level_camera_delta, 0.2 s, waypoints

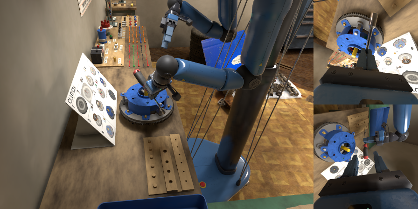R 49 381 929, -20 57 -80, 20 -77 -60, 46. L -11 530 724, -23 86 45, -79 11 -60, 6. Base. Camera 742, 1 63 78, 100 -1 0

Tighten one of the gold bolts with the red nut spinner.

R499500501500500500500 L521457553496573543494 B500500500
